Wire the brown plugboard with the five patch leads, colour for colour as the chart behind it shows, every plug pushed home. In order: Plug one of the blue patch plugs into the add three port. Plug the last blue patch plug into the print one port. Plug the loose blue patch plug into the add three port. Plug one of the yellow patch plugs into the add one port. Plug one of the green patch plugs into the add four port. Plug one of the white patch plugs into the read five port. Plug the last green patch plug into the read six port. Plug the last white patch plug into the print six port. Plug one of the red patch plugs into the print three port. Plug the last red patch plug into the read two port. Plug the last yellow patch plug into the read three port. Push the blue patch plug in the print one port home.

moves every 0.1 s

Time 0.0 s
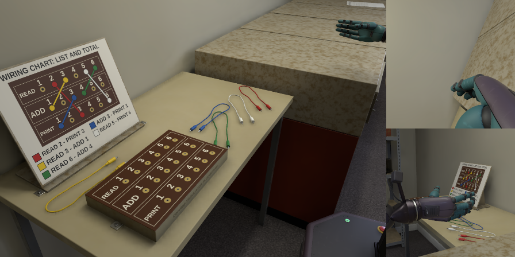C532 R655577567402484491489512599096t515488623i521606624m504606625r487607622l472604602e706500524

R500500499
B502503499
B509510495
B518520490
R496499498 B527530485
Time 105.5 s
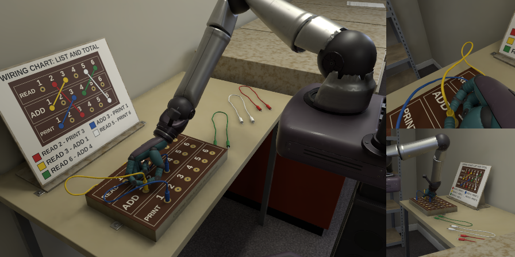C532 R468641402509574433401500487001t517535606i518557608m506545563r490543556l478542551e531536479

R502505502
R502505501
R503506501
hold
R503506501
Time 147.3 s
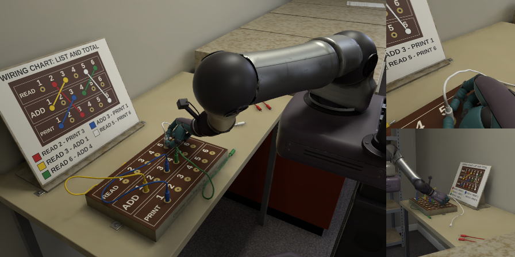C532 R478642453435575492487499599005t519532607i518561608m507545563r490544556l478542551e512551362

R499495501t499498499m500499505r500500503l500500502
R499495501499500501500i500501500m500499506r500498506l500499504
R500497500499500501500i500501500m500500506r500496505l501497504
Rm500500506r500498505l501498505
Rr500500502l500500503
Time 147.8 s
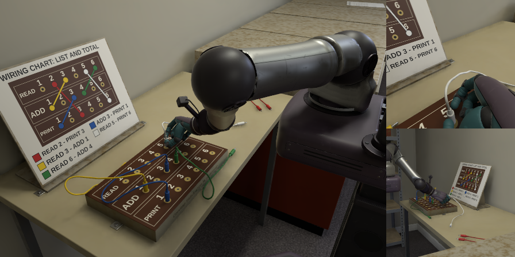C532 R477641453434574491487500599008t518531606i518564608m507544570r490541562l479540555e511550363

Rm499500503r500500502l500500503
Rt499505500i500495500m499500502r500500503l500500502
R501500501
R500501501t500504500i501495500m500500501
Ri500495500
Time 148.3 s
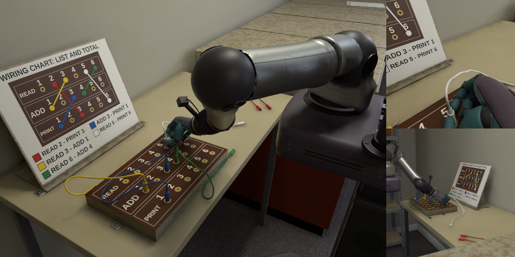C532 R477641453434574491487500599002t517535606i518560608m506543574r490541566l478540559e511550363

R501500500t500496500i500499500
Rt500503498i501495497m500500499r500500499l501500499
Rt501510494i502490493m500500497r500500497l500500497
Rt502515492i503486491l501500497
Rt502513493m500500497r500500497
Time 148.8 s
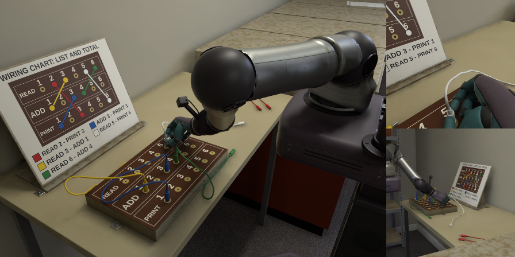C532 R477641453434574491487500599001t518535606i518558607m506543572r490541564l479540557e511550363

Rt502515492i503485491m500500497r500500497l501501498
Rm500500497l500500498
Rm500500497r500500497l500500498
Rm500500497l500500498
R501500500m500500497r500501497l500501498
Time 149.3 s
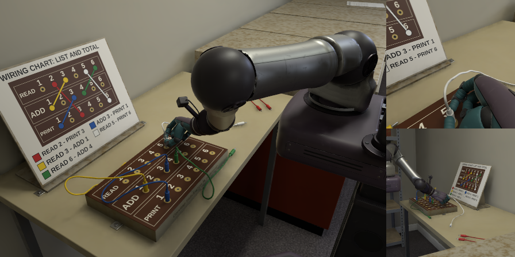C532 R477641453434574491487500599000t518535606i519557608m506543567r490540560l479540554e511550363

R501501500
Rm500501498r500501498l500501498
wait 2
R502502500m500501498r499501499
R502503500
R502504500
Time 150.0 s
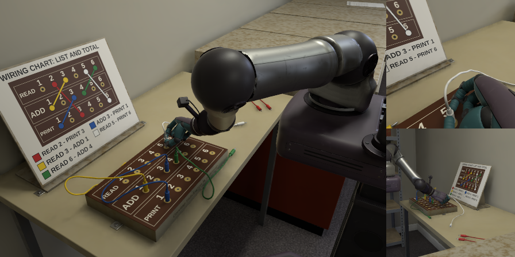C532 R478641453433574491487500599001t518535606i519557608m506545562r490542556l478541551e511550363

R502505499
hold
R501506499
hold
R501506499e501507498
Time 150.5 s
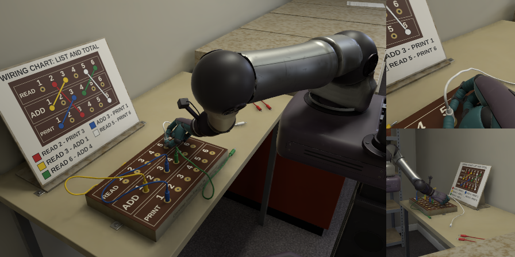C532 R478642453433574491487500599001t520535606i519557607m506545562r490542556l478541551e511551363

R501506499e502509497
R501507499e501508498
Re501507498
R501506499
R501506499
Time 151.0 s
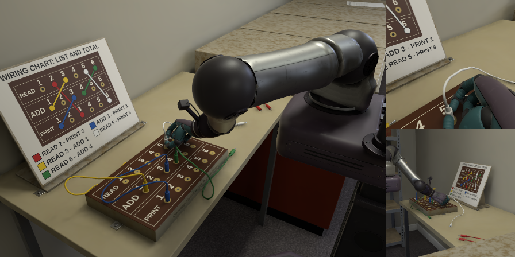C532 R478643453433574491487500599001t520535606i519557607m506545562r490542556l478541551e512553362

R501507499
hold
hold
R500501500
R500497500
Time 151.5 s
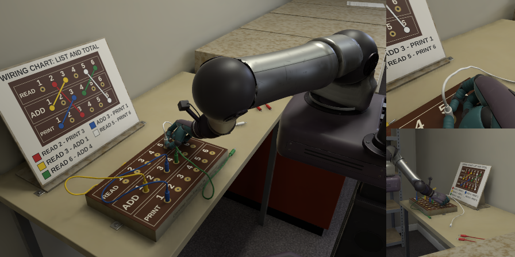C532 R478644453433574491487500599001t520535606i519557607m506545562r490542556l478541551e511554362

R500496500
R500496500
hold
hold
hold
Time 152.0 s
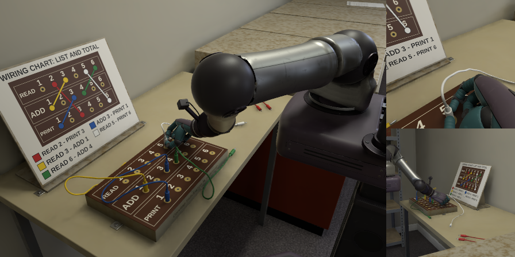C532 R478643453434574491487500599001t518535606i519557608m506545562r490542556l478541551e511552362

Rt501510494i502488493r500501499l500501499
Rt500506497i501492496
Rt500502499i500497499l501500500
R500500500t500499500i499501500r500499501l500499501
R501501500t500497500i499503500
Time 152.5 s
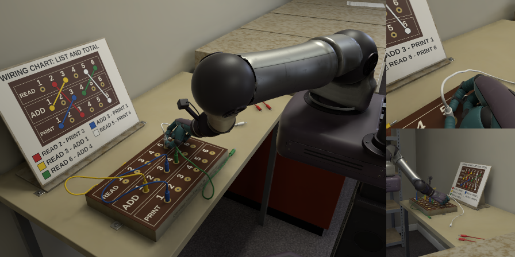C532 R478643453433574491487500599002t517535606i519558608m506545562r490543556l478542551e511552362

Rt500495501i499505500
R501497501
R502493501t501498500i500504500m500499502r500500501l501500501
R502492501m500499506r500499504l500500503
Ri499501499l500499504
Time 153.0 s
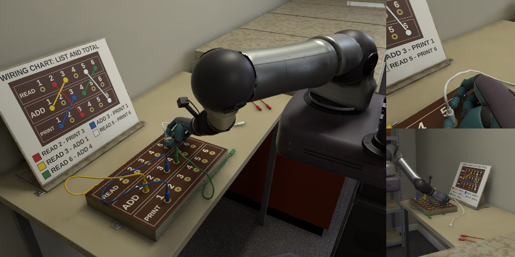C532 R478642453433574491487500599009t518530606i519564608m506544565r490541558l478541552e511551363

Rm500500506r500497504
Rt499500500m500500506r500498503l501498504
Rr500499503
Rt500504500i501495500m500500504r500501504l501499504
R500500500t500505500
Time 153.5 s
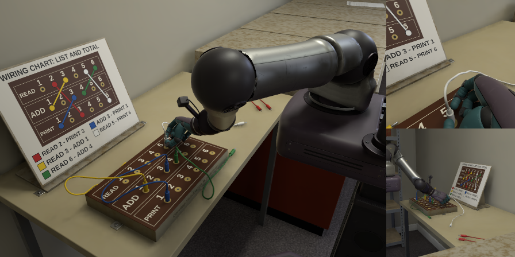C532 R478641453434574491487500599007t517531606i518563608m506544573r490539564l478539558e511550363

R499500500i500495500
Ri500495500
R500500500t500498500i500499500
Rt501502498i501495497m500500498r500501499l500500499
Rt501509495i502490494m500500497r500500497l501500497
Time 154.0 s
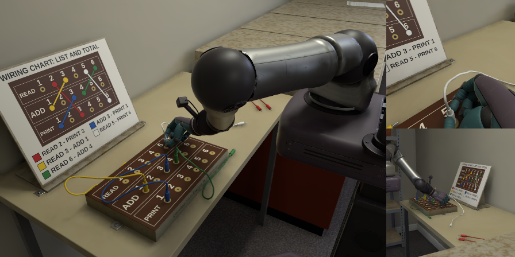C532 R477641453434574491487500599002t518534606i519557607m506544573r490540565l478539559e511550363

Rt502514492i503487492m500500497
Rm500500497r500500497l501501497
Rt501515492i503485492m500500497r500500497l501500497
Rm500500497r500500497l501500498
Ri503485491m500500497r500500497l500500498
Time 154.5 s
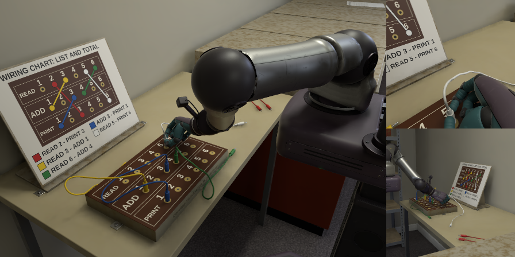C532 R477641453434574491487500599001t518535606i519557608m506544568r490540561l479539555e511550363

Rm500500497r500501497l500500498
R501501500
Rm500500497r500501498l500501498
R501502500
hold
Rt502515492m500501498r500501499l500501499
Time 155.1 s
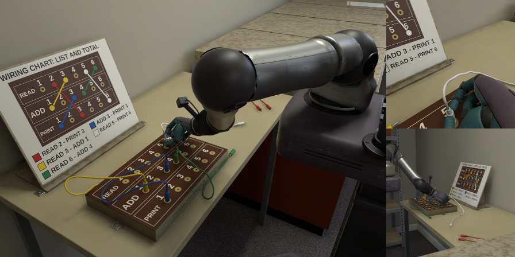C532 R477641453433574491487500599001t518535606i519557608m506544564r490541557l479540552e511550363

hold
hold
R502502500r499501499l500501499
R502503500
R502504500
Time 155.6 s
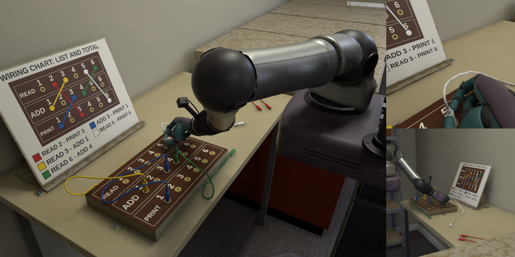C532 R477641453433574491487500599001t518535606i519557608m506545562r490542556l478542551e511551363

R502505500
R502505500
R502505500
R502506500
hold
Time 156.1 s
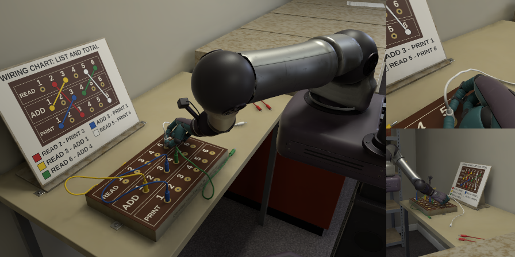C532 R478642453433574491487500599001t519535606i519557607m506545562r490542556l478542551e511551363

R501506499
R501506499
R501507499
R501507499
R501508499
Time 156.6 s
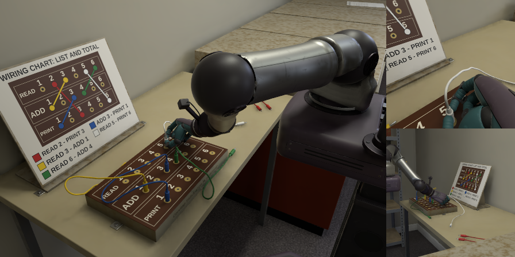C532 R478643453433574491487500599001t520535606i519557607m506545562r490542556l478542551e511552363

R500507499
R501506499e502508496
R501506499e502508497
hold
hold
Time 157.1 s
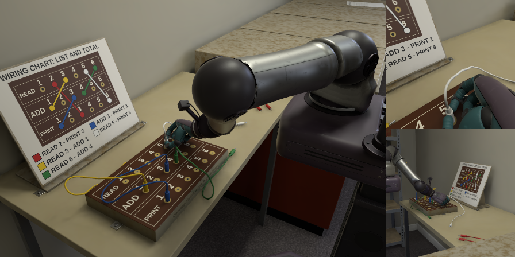C532 R478644453433574491487500599001t520535606i519557607m506545562r490542556l478542551e511554362

R501502499
R500498499
R500497500
hold
hold
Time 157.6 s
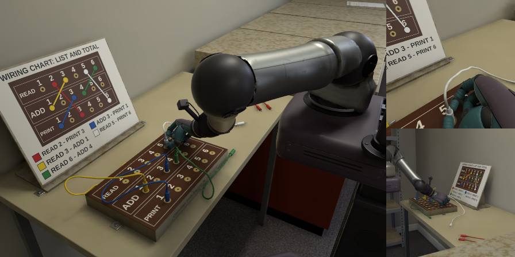C532 R478643453434574491487500599001t520535606i519557608m506545562r490542556l478542551e511552362

R500498500
hold
Rt499515491r500501500
hold
hold
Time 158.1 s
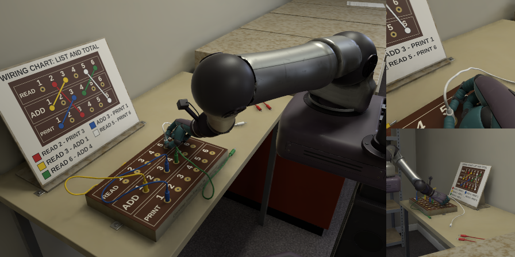C532 R477643453433574491487500599001t518535606i519557608m506545562r490543556l478542551e511552362

Re494487510
Re487474525
Re483465537
R502500501e484465540
Re486466543
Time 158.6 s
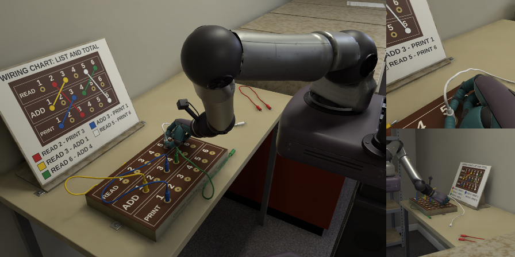C532 R477643453433574491487500599001t517535606i519558608m506545562r490543556l478542550e507542373

Re488467546
Ri503484489e490470549
Rt501513493i502485490e492472550
Rt500506497i501493496e495481539
R501502501t500499500i500501500
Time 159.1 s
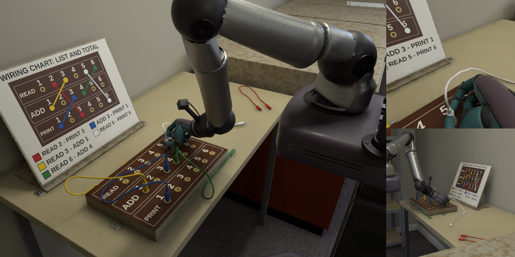C532 R478643453433574491487500599001t518535606i519557608m506545562r490543556l478542550e503530393

Rt500497500i500503500
Rt500495500i500505500
R502497500t499494502i499508500m500499504r500499502l500499501
R503491500t500497501i499505500m500498507r500498506l501498505
R505483501t500499500m500498508r500499504l500499504
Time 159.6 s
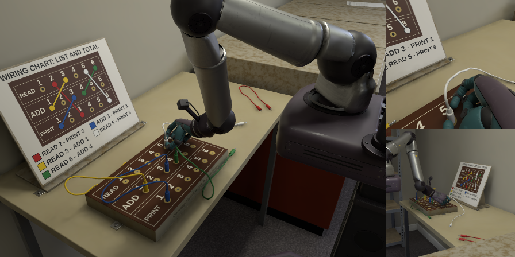C532 R478643453434574491487500599011t517529607i518565608m506544566r490542558l478541552e503528395

R507477501m500500506r500497504l501499506
R509471502m500501504r500498504
R511467502i499500500m500501503l501499504
R514465502501499497500
R518465502501497493500r500500502
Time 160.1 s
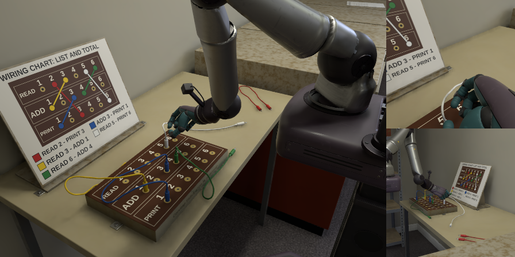C532 R481632454434574491487500599011t518529606i518565608m506544573r490539564l479539559e509515396

R524470502502494488500
R529476503503491484500r500501501e529460503
R534483504504490481500e528467502
R536488504505489480500
R537492503506490480500
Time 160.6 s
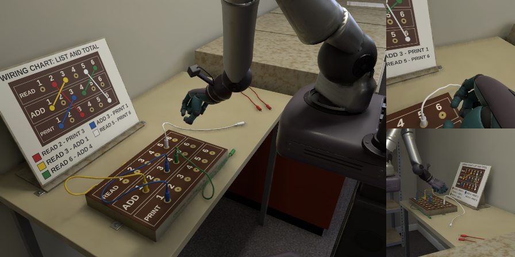C532 R494621455455588488474500597011t518529606i517565608m506544574r490540566l479539560e521498397

R538494503506490481500
R537496503507490481500
R538497503507489481500
R537500502508489481500
R538504502509489481500
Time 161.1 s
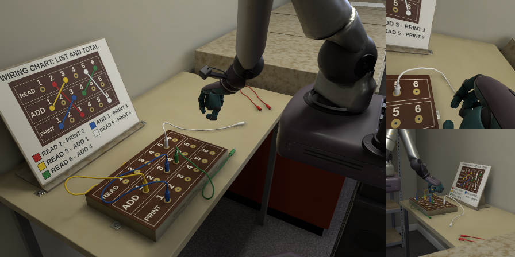C532 R511620456484598493459500591011t518529606i517565608m506544574r490540566l479539560e528492395

R536509501510490481500
R534514501510490482500e482529468
R531521501511490482500
R527526501511489483500
R522531500512489483500
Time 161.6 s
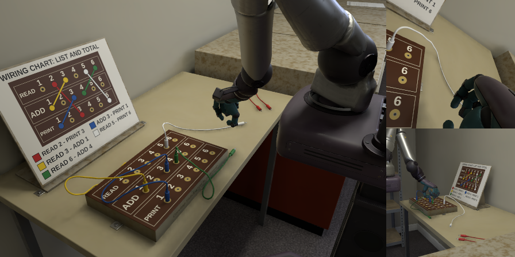C532 R527627457512599508445500584011t518529606i517565608m506544574r490540566l479539560e520506381

R517534500512489484500
R513537499513490484500
R509538499513490484500
R506535498512491487500
R503530499509493490500
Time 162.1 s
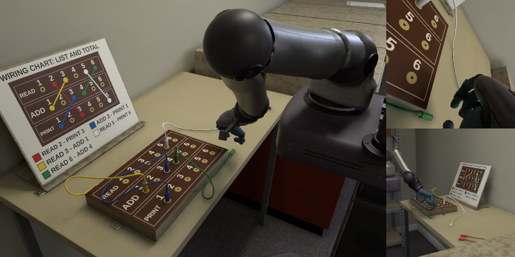C532 R532642457532590529433500574011t518529606i517565608m506544574r490540566l479539560e516539359

R502522499505496494500
R501515500
R501508500
hold
hold
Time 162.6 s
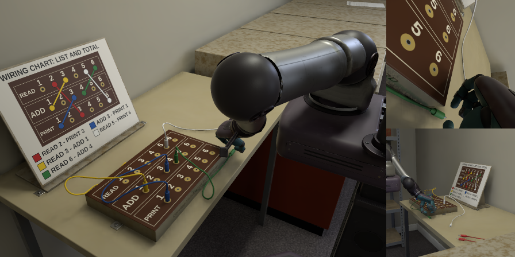C532 R533649457536587535430500571011t518529606i517565608m506544574r490540566l479539560e519549354

hold
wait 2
Re498497504
R501501501e495494505
R502505502e495501504
R502510502e496509503
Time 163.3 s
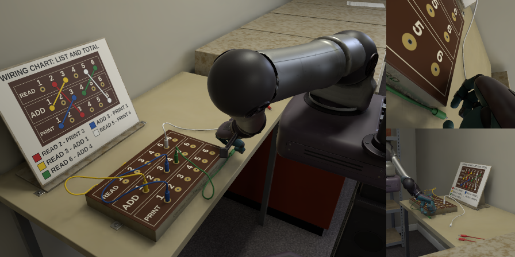C532 R533650457536587535430500571011t518529606i517565608m506544574r490540566l479539560e517548355

R502515502e497516500
R501517501e498517499
R501514501e500516498
R501510501e501512497
Re501506498
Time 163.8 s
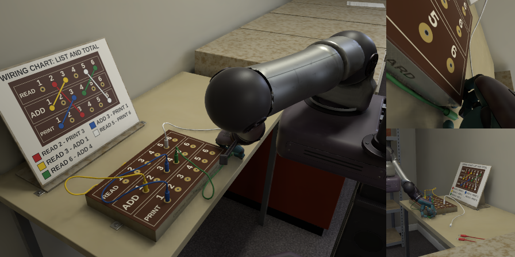C532 R533655458536587535430500572011t518529606i517565608m506544574r490540566l479539560e516555355

Re501503499
Re500499499
hold
Ri500500499
Rt500505500i501495499
R501501500i501495500
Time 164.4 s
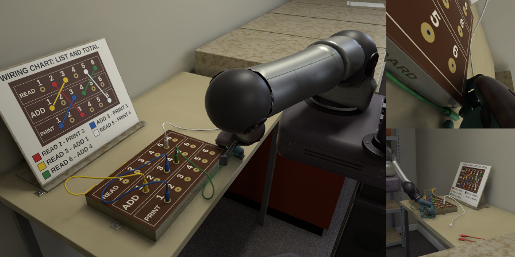C532 R533656457536587535430500571009t518530606i518564607m506544574r490540566l479539560e516556355

Ri500495500
R501501500i500496500
Rt500501500i500496500
Rt500499500i500498500
Rt500500499i500499499
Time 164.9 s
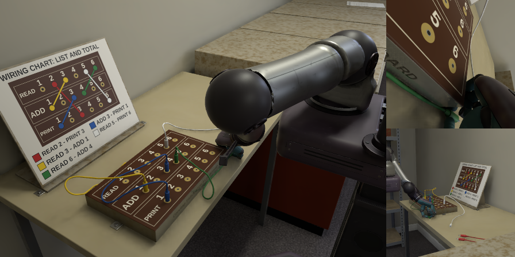C532 R533656457536587535430500572003t517533606i518559608m506544574r490540566l479539560e517556355

Rt501503498i501497498m500500497r500500497l500500498
R502501501t501506497i501495497l501500497
R504499505t501505498i501495498m500500497r500500497
R508498510t501505498i501494498m500500497r500500497l501501497
R512498516i501495499m500500497
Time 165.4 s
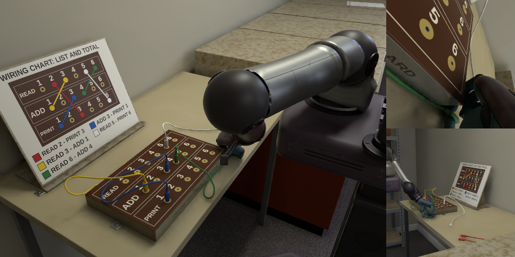C532 R534656459536587535430500571001t518534605i519558607m507544570r490540562l479539556e515557357

R514499520501500500500t500502500i500497499m500500497r500500497l500500498
R513500520t500501500i500498499m500500497r500501497l500500498
R511500517m500500497r500501498
R508499511l500501499
R504499505t500502500i501496499r500501500
